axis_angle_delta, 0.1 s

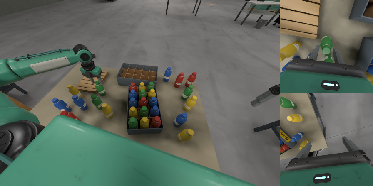R 432 -383 297, 0 0 -100, 0 -100 0, 110. L 466 443 133, 0 0 -100, 14 -99 0, 48. Base. Head 18 51. Camera 125 24 589, 59 19 -78, 31 -95 0

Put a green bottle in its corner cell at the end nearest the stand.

right position: 0.0 0.0 0.0; rotation: 0.16 -0.99 -0.04 0.1
left position: 0.0 0.0 0.0; rotation: -0.98 -0.20 0.00 0.5; gripper: 0.8
head: -0.2 0.0
